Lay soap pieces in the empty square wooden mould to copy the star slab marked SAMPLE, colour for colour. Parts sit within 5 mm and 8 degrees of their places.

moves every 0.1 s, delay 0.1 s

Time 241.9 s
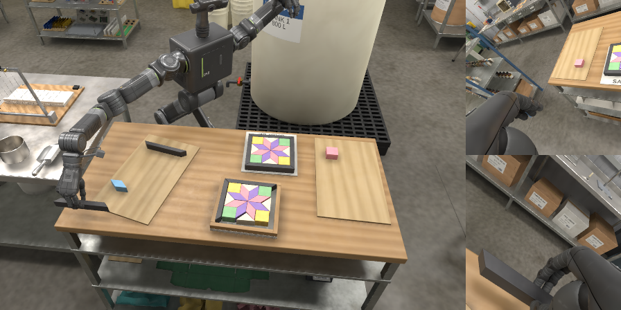C543 R359756454501600500487500401014t515533624i524561625m507561626r490542556l478542551e373719554 L555668663500600500433500574096t515512623i521394624m504394625r487393622l472396602e567675731

hold
hold
R501499500
B501501500
Rt502519494r500501500 B505504500
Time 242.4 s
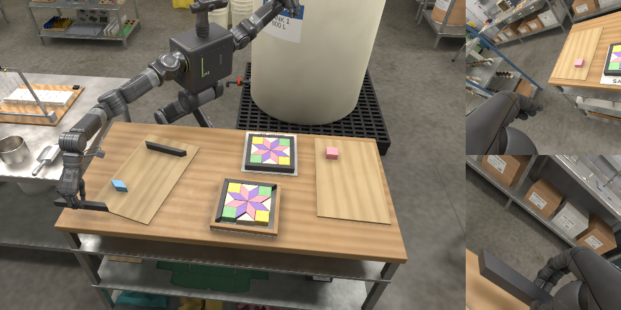C543 R359756454500600500487500401014t515533624i524561625m507561626r490542556l478542551e373719554 L555668663500600500433500574096t515512623i521394624m504394625r487393622l472396602e567675731

B511510500
B517515499
B522520499
B528525499
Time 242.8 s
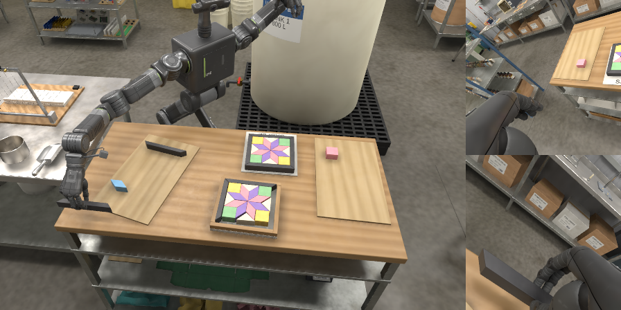C543 R363756454500600500487500401014t516533624i524561625m507561626r490543556l478542551e378719554 L559668663500600500433500574096t515512623i521394624m504394625r487393622l472396602e572675730

B532530500
B537534499
B541537499
B545540499
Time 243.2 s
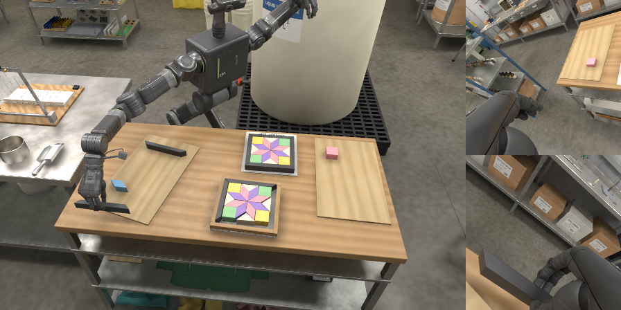C543 R381756452500600500487500401014t516533624i524561625m507561626r490543556l478542551e396719552 L578668661500600500433500574096t515512623i521394624m504394625r487393622l472396602e590675728

B548543499
B552546499
B554547499
B555549499
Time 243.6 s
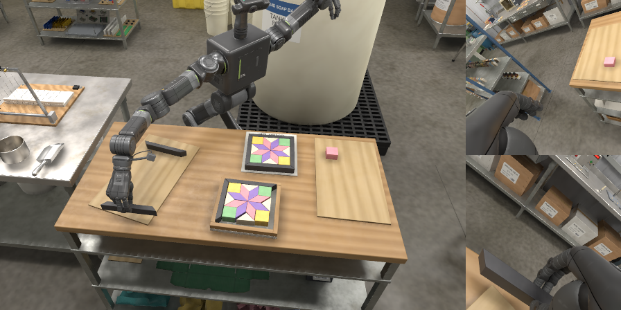C543 R407756449500600500487500401014t516533624i524561625m507561626r490543556l478542551e422719550 L604668658500600500433500575096t515512623i521394624m504394625r487393622l472396602e617675725

B556550499
B555550499
B556550499
B555549498
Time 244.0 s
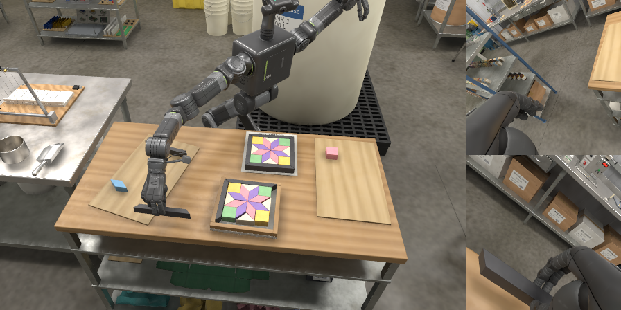C543 R437756446500600500486500401014t516533624i524561625m507561626r490543556l478542551e452719546 L635668654500600500434500575096t515512623i521394624m504394625r487393622l472396602e647675721

B554548498
B550545499
B547543499
B544540499
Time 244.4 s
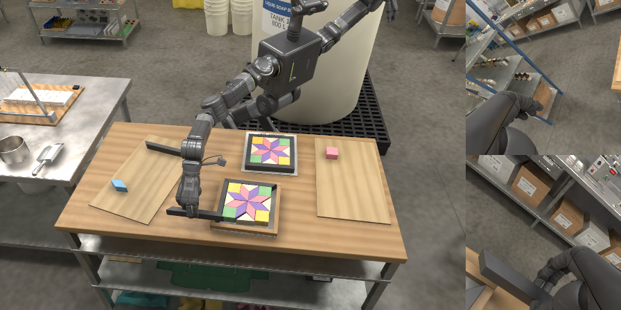C543 R466756443500600500486500401014t516533624i524561625m507561626r490543556l478542551e481719543 L665669650500600500434500575096t515512623i521394624m504394625r487393622l472396602e677675717

B540536499
B536532499
B532529499
B527524499
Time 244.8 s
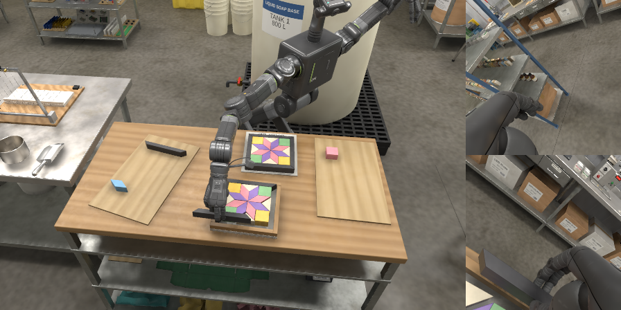C543 R489756441500600500486500401014t516533624i524561625m507561626r490543556l478542551e504719541 L688669647500600500434500575096t515512623i521394624m504394625r487393622l472396602e700675714

B522519500
B515514500
B510509500
hold
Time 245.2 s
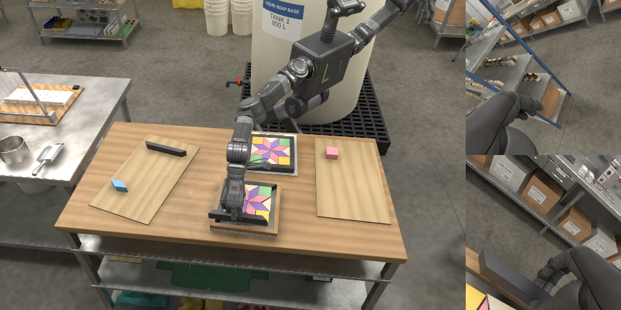C543 R501756439500600500485500401014t516533624i524561625m507561626r490543556l478542551e517719539 L701669645500600500434500575096t515512623i521394624m504394625r487393622l472396602e713675712

hold
hold
R503502501499500500500 B500500500
R508505501498499500500
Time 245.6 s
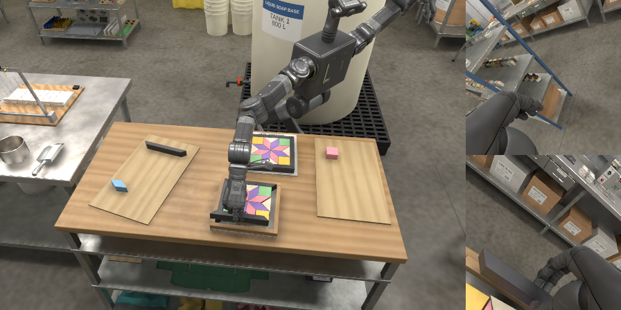C543 R502756439500600500485500401014t516533624i524561625m507561626r490543556l478542551e518719539 L701668645500600500434500575096t515512623i521394624m504394625r487393622l472396602e715675712

R511507501497499500500
R510508501497499499500
R506508501
R503508501
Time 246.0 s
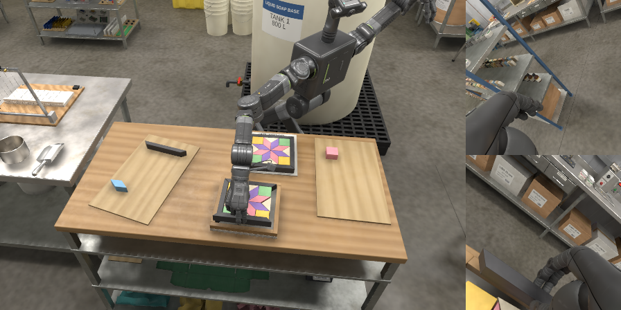C543 R505759439500600497486497401014t516533624i524561625m507561626r490543556l478542551e514719542 L702669645500600500434500575096t515512623i521394624m504394625r487393622l472396602e715675712

R501506501
R501505501
R501502502
R502500504
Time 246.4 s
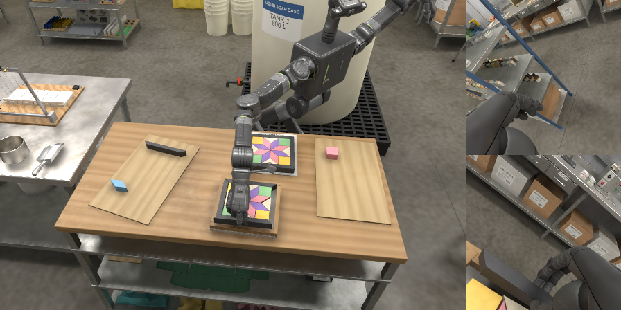C543 R505762439501600496487496401014t516533624i524561625m507561626r490543556l478542551e513719543 L702668645500600500434500575096t515512623i521394624m504394625r487393622l472396602e715675712

R502499505
R502498506
hold
R501498503
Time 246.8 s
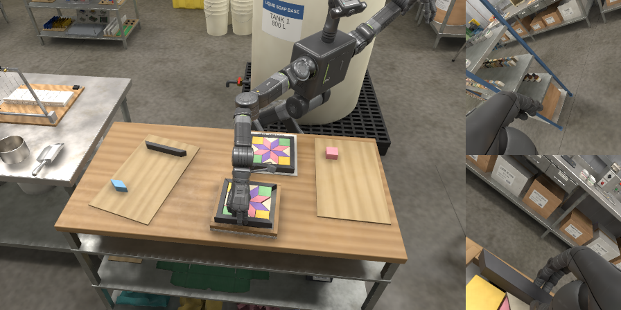C543 R506763441501600496487496401014t516533624i524561625m507561626r490543556l478542551e511717545 L702668645500600500434500575096t515512623i521394624m504394625r487393622l472396602e715675712

hold
hold
hold
hold
hold
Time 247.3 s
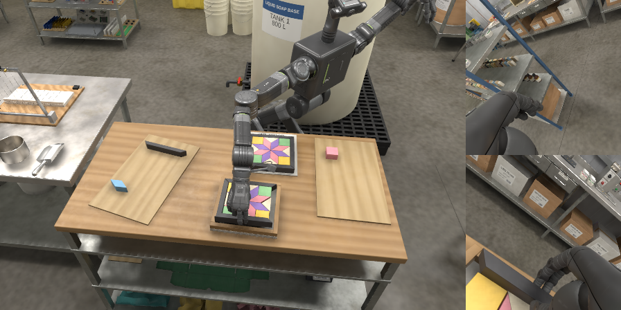C543 R506763441501600496487496401014t516533624i524561625m507561626r490543556l478542551e511716545 L702668645500600500434500575096t515512623i521394624m504394625r487393622l472396602e715675712

R501498501
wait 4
R501498501501500501500
hold
hold
hold
R502498501
R502498501501501501500
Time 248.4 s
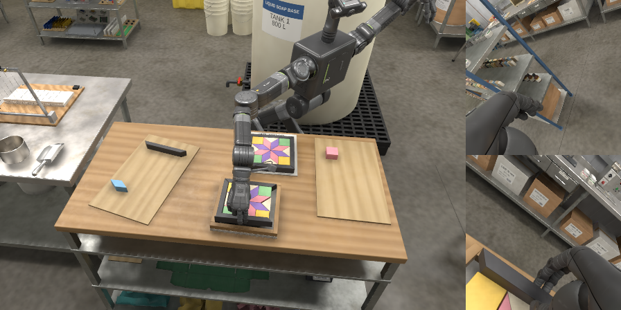C543 R506763442500600497487497401014t516533624i524561625m507561626r490543556l478542551e511716545 L702668645500600500434500575096t515512623i521394624m504394625r487393622l472396602e715675712

hold
R501498500
hold
hold
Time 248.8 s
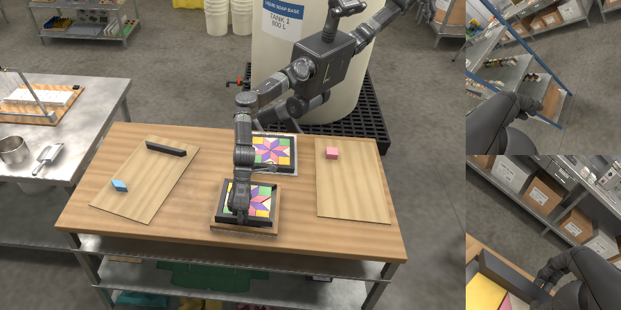C543 R506763442499600498486498401014t516533624i524561625m507561626r490543556l478542551e511717545 L702668645500600500434500575096t515512623i521394624m504394625r487393622l472396602e715675712

hold
hold
R501498501499500501500
R501500501
R501502501
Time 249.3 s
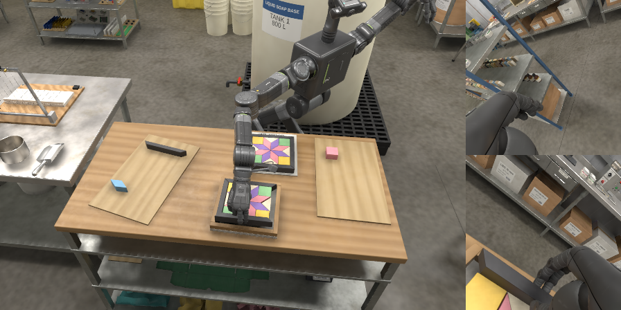C543 R506763442499600497486497401014t516533624i524561625m507561626r490543556l478542551e511717545 L702668645500600500434500575096t515512623i521394624m504394625r487393622l472396602e715675712

R501504501
R501505500
R501505499
R501504499
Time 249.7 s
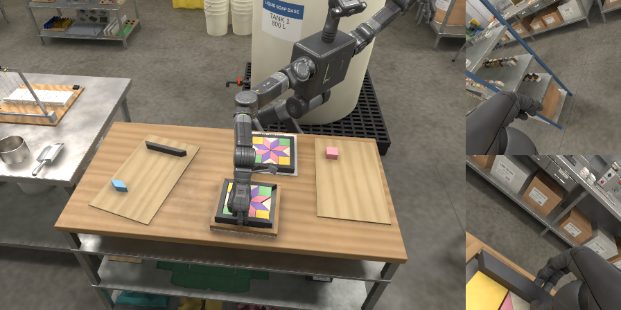C543 R506765442499600497486497401014t516533624i524561625m507561626r490543556l478542551e511716545 L702668645500600500434500575096t515512623i521394624m504394625r487393622l472396602e715675712

hold
Rt502519493i498490497
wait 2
R500495500500500496500
R499492501500500493500
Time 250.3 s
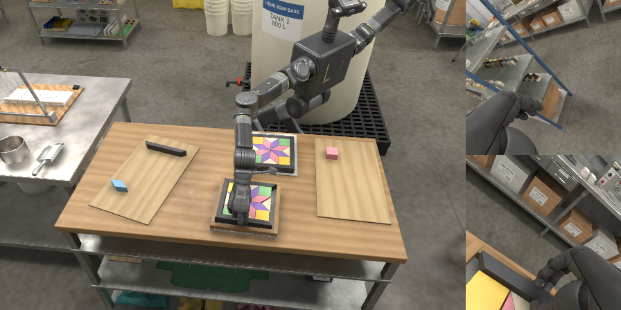C543 R506765441499600497486497401014t516533624i524561625m507561626r490543556l478542551e511717545 L702668645500600500434500575096t515512623i521394624m504394625r487393622l472396602e715675712

R500490501
R500491501
R501494501
R502496502
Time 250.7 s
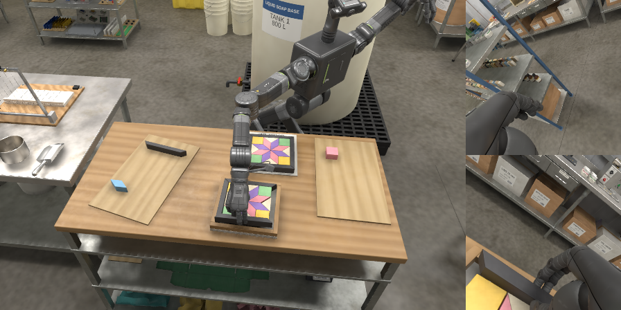C543 R505763441505600497486498401014t516533624i524561625m507561626r490543556l478542551e511717545 L701668645500600500434500575096t515512623i521394624m504394625r487393622l472396602e715675712

R502498502
hold
hold
R501499501500500502500
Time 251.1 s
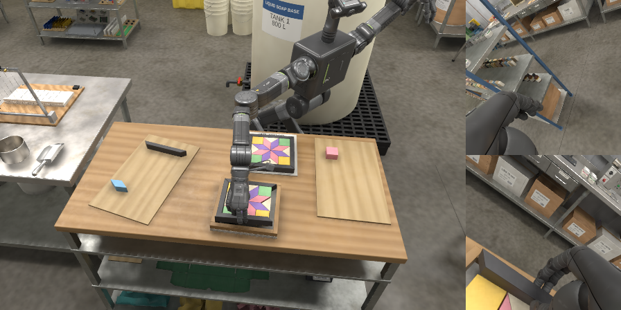C543 R506762442505600497486498401014t516533624i524561625m507561626r490543556l478542551e511716545 L702668645500600500434500575096t515512623i521394624m504394625r487393622l472396602e715675712

R502499501500500504500
R502500501500500504500
R502501500
R501503500
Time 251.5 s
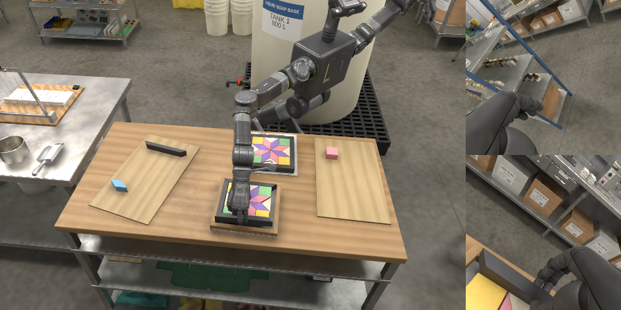C543 R506763442501600497486497401014t516533624i524561625m507561626r490543556l478542551e510716545 L702668645500600500434500575096t515512623i521394624m504394625r487393622l472396602e715675712

R501504500
R500505500
R501504499
R501502499
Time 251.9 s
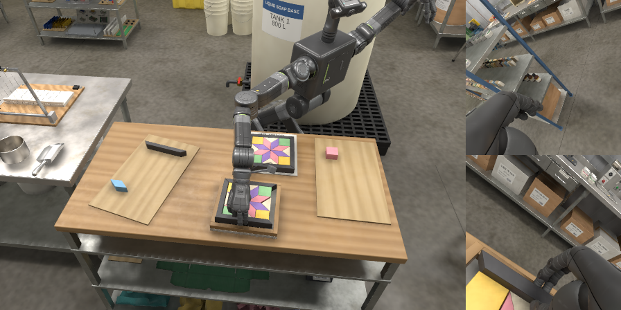C543 R506765442501600497486497401014t516533624i524561625m507561626r490543556l478542551e511716545 L702668645500600500434500575096t515512623i521394624m504394625r487393622l472396602e715675712

R501500500
hold
hold
R500495501500500497500
R499491501499500494500
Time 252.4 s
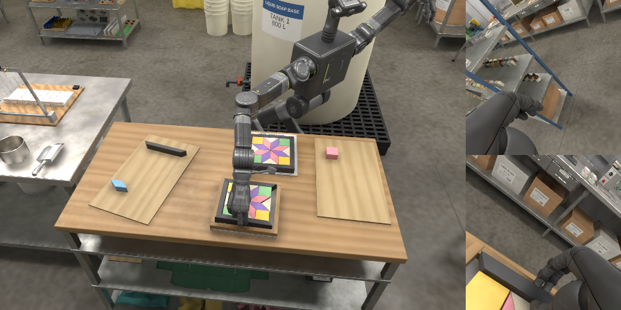C543 R506766441501600497486497401014t516533624i524562625m507561626r490543556l478542551e511717545 L702668645500600500434500575096t515512623i521394624m504394625r487393622l472396602e715675712

R499489501499500494500
R500491501
hold
R502497501
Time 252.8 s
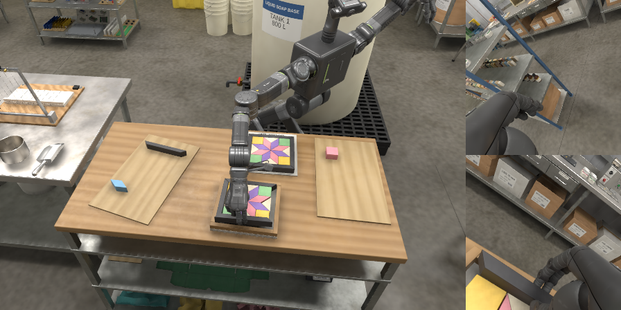C543 R505763442507600496486497401014t516533624i524561625m507561626r490543556l478542551e511716545 L702668645500600500434500575096t515512623i521394624m504394625r487393622l472396602e715675712

hold
hold
R501498501
hold
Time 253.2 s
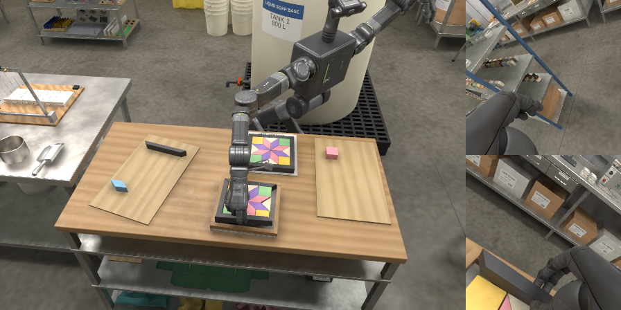C543 R506762442507600496486497401014t516533624i524561625m507561626r490543556l478542551e510716545 L702668645500600500434500575096t515512623i521394624m504394625r487393622l472396602e715675712

hold
R502498501500500503500
R503498501501500506500
R502500501501500506500
